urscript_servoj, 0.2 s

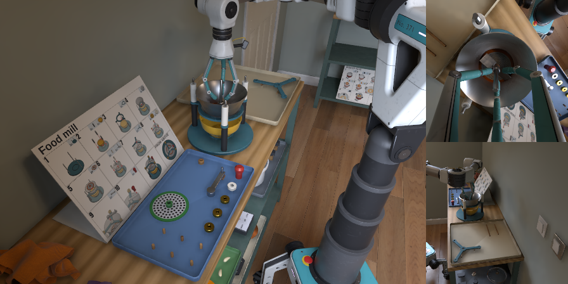R joints 78 76 -81 111 -94 89 141, 418 -340 173, 0 0 -100, 28 96 0, 28, tips 0 -20 199, 18 10 199, -18 10 199. Torso joints 458. Base. Camera 574 624 717, -11 -79 -61, -99 13 1
servoj([1.3662, 1.3190, -1.4097, 1.9359, -1.6355, 1.5532, 2.4677])
rq_move(214)
set_thumb([0.000, -0.020, 0.199])
set_index([0.018, 0.010, 0.199])
set_middle([-0.018, 0.010, 0.199])
set_torso([0.458])
set_base([0.000, 0.000, 0.0000])

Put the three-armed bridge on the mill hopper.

servoj([1.4110, 1.3197, -1.3739, 1.9394, -1.5970, 1.6230, 2.4693])
rq_move(213)
set_base([0.000, 0.000, 0.0002])
